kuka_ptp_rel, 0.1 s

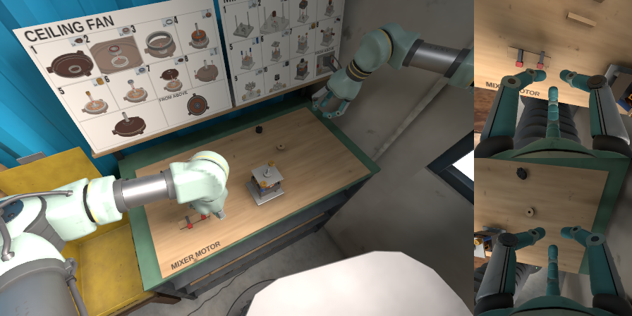R joints 92 39 -98 71 -105 79 -71, 652 -253 194, 22 20 -95, -16 -96 -24, 30, tips 0 -23 146, 20 11 147, -19 11 147. L joints 78 39 -98 120 94 -100 -97, 447 166 99, 19 4 -98, 84 -53 14, 27, tips 0 21 146, 18 -11 146, -19 -10 146. Torso joints 392. Base. Camera 186 146 683, 56 -13 -82, -24 -97 -1

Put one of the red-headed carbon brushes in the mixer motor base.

R: PTP_REL {A1 0.33, A2 -0.36, A3 -0.55, A4 -0.92, A5 -0.44, A6 0.32, A7 -0.45}
R: GRIP(29.8)
L: PTP_REL {A1 -1.33, A2 0.93, A3 -0.16, A4 0.29, A5 -2.53, A6 0.66, A7 -4.02}
L: GRIP(26.3)
